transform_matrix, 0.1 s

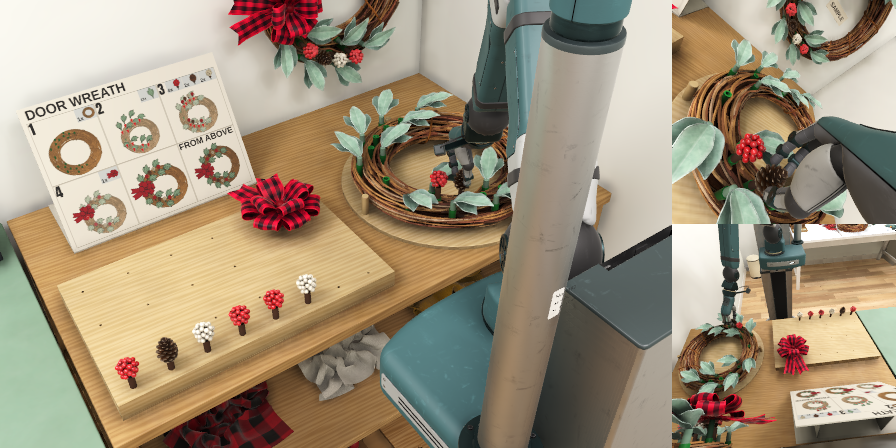R 506 -275 98, -4 -10 -99, 91 -42 1, 24, tips 14 26 124, 27 66 126, 5 64 125. Base. Camera -347 540 940, 66 -40 -64, -54 -84 -3
matrix: 0.417 0.908 -0.039 0.506 0.903 -0.419 -0.098 -0.275 -0.106 0.006 -0.994 0.098; gripper: 0.024; thumb: 0.014 0.026 0.124; index: 0.027 0.066 0.126; middle: 0.005 0.064 0.125
base: 0.000 0.000 0.000

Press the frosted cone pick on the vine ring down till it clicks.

matrix: 0.415 0.909 -0.040 0.507 0.904 -0.417 -0.098 -0.274 -0.106 0.004 -0.994 0.101; gripper: 0.052; thumb: 0.015 0.009 0.124; index: 0.027 0.084 0.125; middle: 0.006 0.083 0.124
